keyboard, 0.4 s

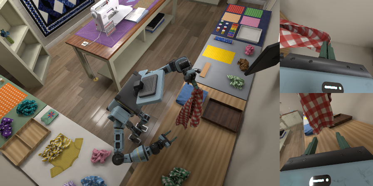R 182 1362 476, 77 18 61, 62 0 -79, 61. L 312 872 615, 27 10 -96, -6 -99 -12, 2. Base. Camera 1576, -6 82 56, 100 8 0

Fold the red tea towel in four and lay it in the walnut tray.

R> d40 f3 s12 i2 q14 l2 L> x1
